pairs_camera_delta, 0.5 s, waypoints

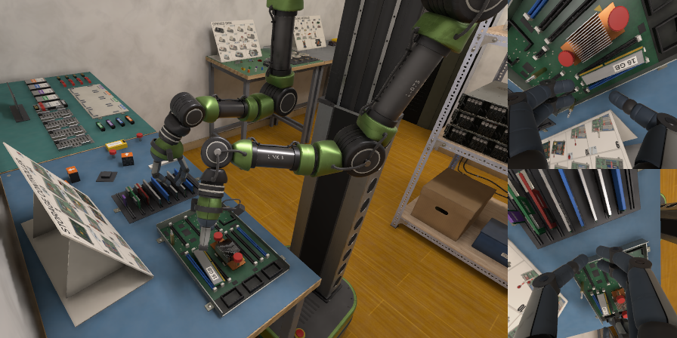R -248 36 945, -2 80 60, 91 -23 35, 11, tips 0 -15 146, 12 14 147, -12 14 147. L -126 179 803, -17 77 62, 0 63 -78, 45, tips 0 31 131, 12 -31 133, -12 -31 133. Base. Camera 702, 7 -82 -57

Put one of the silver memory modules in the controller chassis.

R: position x=+1 y=+0 z=+0 grip=-1 thumb thumb_x=+0 thumb_y=+0 thumb_z=+0 index index_x=+0 index_y=-1 index_z=+0 middle middle_x=+0 middle_y=+0 middle_z=+0 | L: position x=+8 y=+22 z=-12 rotation rx=-3.8 ry=+16.2 rz=+7.3 grip=-11 thumb thumb_x=+0 thumb_y=-7 thumb_z=-3 index index_x=+0 index_y=+6 index_z=-4 middle middle_x=+0 middle_y=+6 middle_z=-4 | base forward=+0 left=+0 turn_left=+0.0
